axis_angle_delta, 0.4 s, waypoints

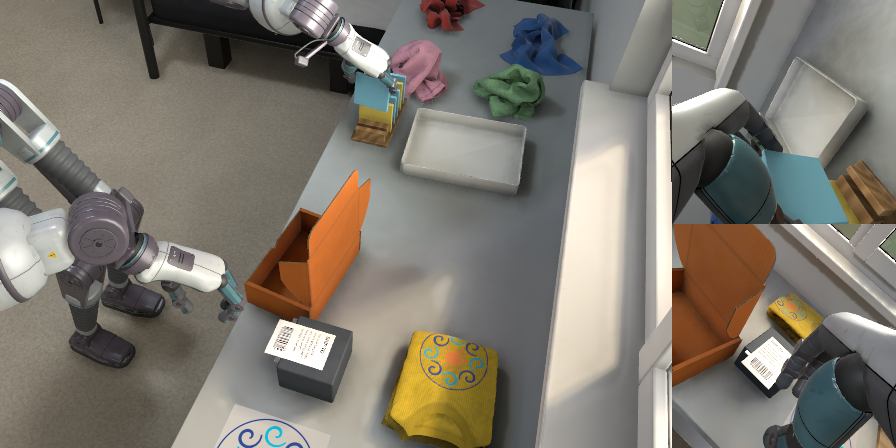R 668 -355 938, 0 0 -100, 96 28 0, 44, tips 21 26 153, 30 90 154, 5 91 154. L 756 365 919, 3 48 -88, -100 9 1, 58, tips 21 -4 153, 22 -108 155, 9 -56 79. Base. Camera 1067 -850 1830, -21 63 -75, 95 32 0

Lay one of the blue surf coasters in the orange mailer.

right position: 0.0 0.1 0.0; gripper: 4.4; thumb: 0.0 0.0 0.0; index: 0.0 0.0 0.0
left position: 0.6 -8.2 0.0; rotation: -0.30 0.13 -0.95 37.1; gripper: 4.3; thumb: 0.1 -1.2 0.0; index: 0.0 1.1 0.0; middle: 0.0 0.0 0.0
base: 0.0 0.0 0.0
